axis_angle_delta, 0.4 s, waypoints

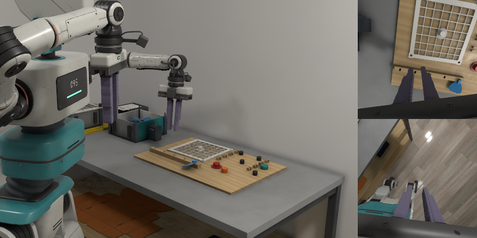R 330 -174 1189, 0 0 -100, 0 -100 0, 26. L 332 490 967, -4 -12 -99, 98 -20 -1, 19. Base. Camera 761 -1284 1521, -21 94 -27, 97 23 2

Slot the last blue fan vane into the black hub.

right position: 0.0 0.0 0.0; rotation: 0.52 0.83 -0.21 0.1
left position: 9.8 -11.1 -2.8; rotation: -0.66 0.21 -0.72 21.8; gripper: 2.3
base: 0.0 0.0 0.0
